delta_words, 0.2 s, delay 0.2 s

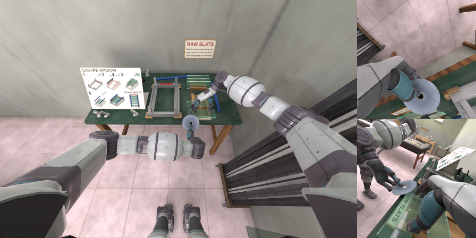R 176 678 572, -1 98 -21, -99 -3 -11, 87, tips 21 4 153, 34 112 155, 9 112 154. L 87 742 452, 0 9 100, -9 -99 9, 1, tips 16 -44 153, 35 -66 154, 7 -64 154. Base. Head 0 54. Camera 728, 0 81 58, 100 0 0

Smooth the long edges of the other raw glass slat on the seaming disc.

R right 1 down 21 near 3 tipnear 1 tipleft 1 close 15t500504500i500497500m500498500 L right 76 down 6 away 4 tipnear 1 close 1t511467488i497512496m501511493 B500500500
